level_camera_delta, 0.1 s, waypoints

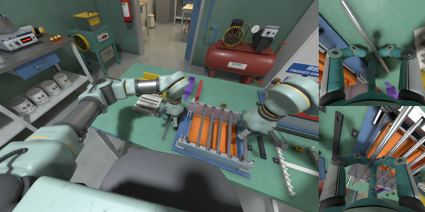R 345 438 238, 4 99 10, -93 0 36, 6, tips 0 -15 131, 6 7 131, -6 7 131. L 62 509 350, 0 100 0, -93 0 36, 30, tips 0 23 133, 20 -12 133, -20 -12 133. Base. Camera 1335, 0 75 66, 100 0 0

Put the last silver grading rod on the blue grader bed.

R498504499500500500495t500507496i493492492m507493493 L500499500500500500501t500500500i501500500m500500500 B500499500
